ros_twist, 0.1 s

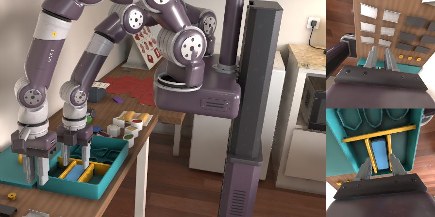R 355 208 74, 0 -1 -100, -100 0 0, 52. L 360 424 147, -1 0 -100, 100 -1 -1, 24. Base. Camera -76 1163 669, 16 -92 -37, -98 -20 6

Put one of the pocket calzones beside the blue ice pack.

right_twist: {linear: {x: 0.002, y: -0.259, z: 0.068}, angular: {x: 0.01, y: 0.00, z: 0.09}}
right_gripper: {position: 0.052}
left_twist: {linear: {x: 0.000, y: 0.000, z: 0.000}, angular: {x: 0.00, y: 0.00, z: 0.00}}
left_gripper: {position: 0.024}
cmd_vel: {linear: {x: 0.000, y: 0.000}, angular: {z: 0.00}}
